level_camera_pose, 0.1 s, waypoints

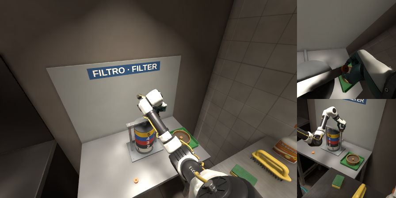R 59 493 603, 0 100 0, 40 0 92, 9, tips 13 30 123, 16 64 124, 7 45 62, -10 43 56, -22 42 51. Base. Camera 790, 0 52 85, 100 0 0
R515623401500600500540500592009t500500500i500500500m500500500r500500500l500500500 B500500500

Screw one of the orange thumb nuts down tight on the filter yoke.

R515623401500600500570500571000t509533485i506467485m500500501l501500500
